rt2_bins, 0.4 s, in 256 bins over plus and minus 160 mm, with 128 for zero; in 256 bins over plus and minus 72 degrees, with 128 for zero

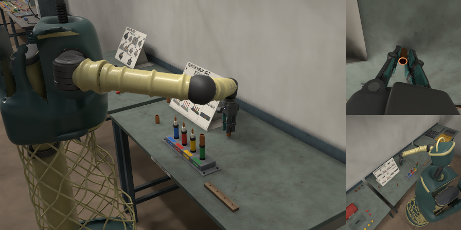R 786 -31 55, 0 0 -100, 22 -98 0, 21. Base. Camera 253 -1682 957, 13 89 -43, 98 -17 -5

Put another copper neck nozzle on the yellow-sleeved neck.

0 127 128 171 128 128 128 227 128 128 128
